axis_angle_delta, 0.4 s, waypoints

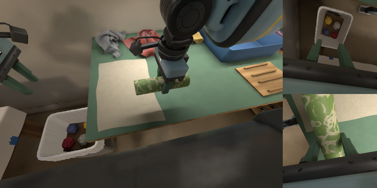R 413 -131 108, 0 0 -100, 100 -1 0, 50. L 475 278 136, 1 1 -100, -100 1 -1, 40. Base. Head -12 58. Camera 212 -14 393, 52 -11 -85, -21 -98 0

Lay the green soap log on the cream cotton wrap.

right position: 4.3 10.2 -3.0; gripper: 4.4
left position: -5.2 -5.0 -2.6; rotation: -0.48 0.87 -0.01 0.6
base: 0.0 0.0 0.0
head: 0.1 -0.1
